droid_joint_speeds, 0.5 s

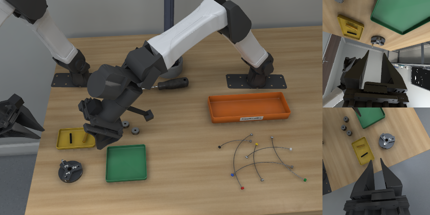R joints -32 19 101 76 57 63, 360 -339 103, 9 59 -81, 99 -17 -1, 22. L joints 54 39 67 30 79 -11, 375 -178 92, 24 -65 -72, 93 36 -1, 38. Camera 854 -5 777, -65 -2 -76, -2 100 -1

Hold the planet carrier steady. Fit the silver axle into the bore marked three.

[0.00, 0.00, 0.00, 0.00, 0.00, 0.00, 0.70, 0.00, -0.01, 0.03, 0.00, 0.00, 0.00, 0.50]
